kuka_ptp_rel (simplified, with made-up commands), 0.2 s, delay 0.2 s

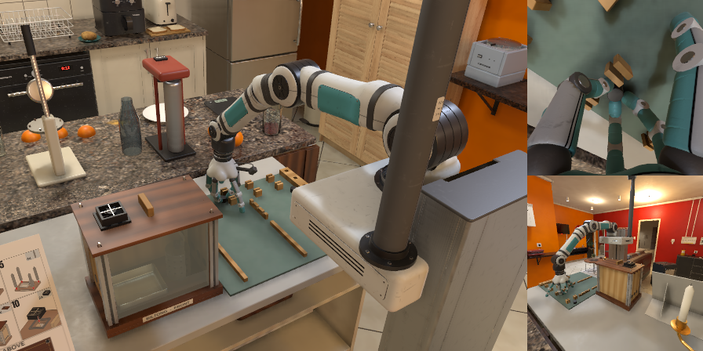R joints -4 87 47 0 46 -78, 735 53 27, 0 0 -100, 13 99 0, 17, tips 0 -16 146, 92 -30 143, 9 14 146, -9 13 146, -92 -30 144. Torso joints 985. Base. Camera -428 679 935, 70 -47 -53, -53 -84 5

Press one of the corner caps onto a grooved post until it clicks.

PTP_REL {A1 -0.90, A2 -3.91, A3 3.40, A4 0.13, A5 0.61, A6 2.22}
GRIP(1.3)
